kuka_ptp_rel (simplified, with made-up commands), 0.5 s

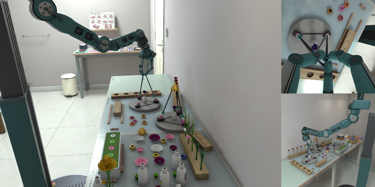R joints -15 50 53 -29 -87 -152, 606 64 235, -29 -20 -94, -90 39 19, 12, tips 0 -16 152, 9 5 152, -14 8 153. Torso joints 800. Base. Camera 115 -1187 620, 33 87 -36, 93 -36 -3

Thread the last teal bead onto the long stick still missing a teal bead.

PTP_REL {A1 1.66, A2 -10.09, A3 14.51, A4 2.76, A5 3.15, A6 1.62}
GRIP(0.0)
